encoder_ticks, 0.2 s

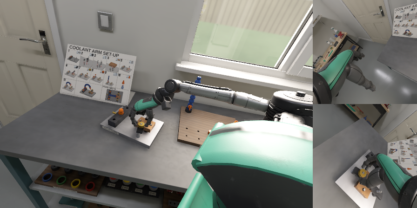R joints 97 104 -96 110 106 -48 -33, 425 -443 80, 0 -1 -100, 86 51 0, 32, tips 15 23 124, 24 70 125, 6 70 125, -10 40 66, -22 39 59. L joints 122 -4 -49 55 51 -112 45, 556 -38 488, 0 0 -100, -100 0 0, 96, tips 15 12 123, 21 -106 124, 4 -106 125, -13 -107 122, -28 -104 102. Torso joints 199. Base. Head -53 26. Camera 136 -74 487, 45 -72 -53, -79 -60 14
3149,3236,952,3302,3259,1506,1669,32,15,23,124,24,70,125,6,70,125,-10,40,66,-22,39,59,3436,2006,1488,2670,2626,776,2558,96,15,12,123,21,-106,124,4,-106,125,-13,-107,122,-28,-104,102,199,0,0,2048,1441,2348

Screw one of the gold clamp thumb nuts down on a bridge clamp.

3144,3245,954,3318,3240,1517,1692,23,15,27,124,24,66,125,6,66,125,-10,41,65,-21,40,59,3436,2006,1488,2671,2626,776,2558,96,15,12,123,21,-106,124,4,-106,125,-13,-107,122,-28,-104,102,199,0,0,2048,1441,2347
